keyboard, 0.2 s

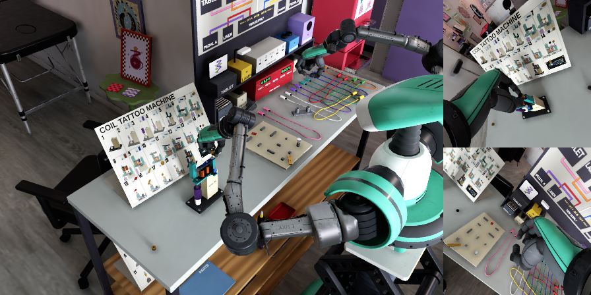R 318 752 1291, 0 100 -1, -86 0 50, 5, tips 18 33 106, 18 62 108, 7 43 74, -10 40 66, -21 39 60. L -31 854 985, -2 100 3, 85 3 -52, 1, tips 16 -35 125, 16 -59 126, 7 -44 67, -10 -42 59, -21 -40 54. Base. Camera 1950, 0 65 76, 100 0 0

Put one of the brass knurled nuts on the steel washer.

L> a2 f2 x1
